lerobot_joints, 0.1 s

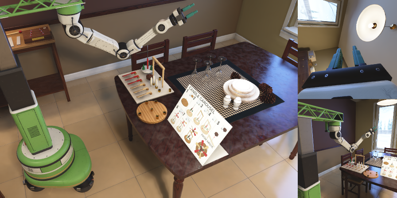R joints 6 47 15 85 -31 -9 91, 1009 -288 676, 76 -40 52, -33 45 83, 34. Torso joints 554. Base. Camera 30 -1498 1264, 37 67 -65, 88 -48 0
{"j1.pos": 5.6, "j2.pos": 46.7, "j3.pos": 15.0, "j4.pos": 84.6, "j5.pos": -30.8, "j6.pos": -8.7, "j7.pos": 90.6, "grip.pos": 36, "t1.pos": 554.0, "forward.pos": 0.0, "left.pos": 0.0, "turn_left.pos": 0.0}

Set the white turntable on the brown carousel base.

{"j1.pos": 13.0, "j2.pos": 46.2, "j3.pos": 0.2, "j4.pos": 82.4, "j5.pos": -30.1, "j6.pos": -1.8, "j7.pos": 84.4, "grip.pos": 36, "t1.pos": 554.0, "forward.pos": 0.2, "left.pos": -0.1, "turn_left.pos": 0.0}
